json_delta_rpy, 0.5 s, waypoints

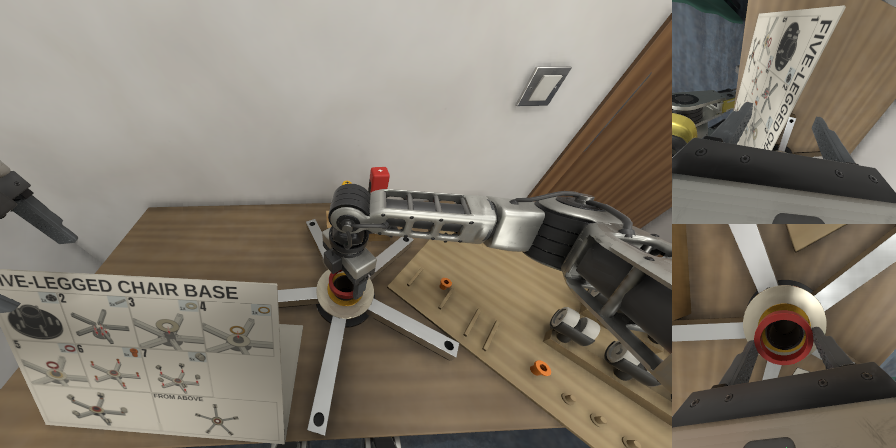R 379 -22 87, 0 0 -100, -83 -56 0, 76. L 269 360 304, 0 0 -100, 99 12 0, 84. Base. Head 0 46. Camera 121 0 529, 69 0 -72, 0 -100 0

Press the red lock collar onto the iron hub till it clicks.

{"right": {"position": {"x": -1.6, "y": 1.0, "z": -10.8}, "rotation": {"roll": 0.1, "pitch": -0.1, "yaw": 0.0}, "grip": 0.60}, "left": {"position": {"x": -0.1, "y": -0.1, "z": 0.0}}, "base": {"forward": -0.2, "left": 0.0, "turn_left": 0.0}}
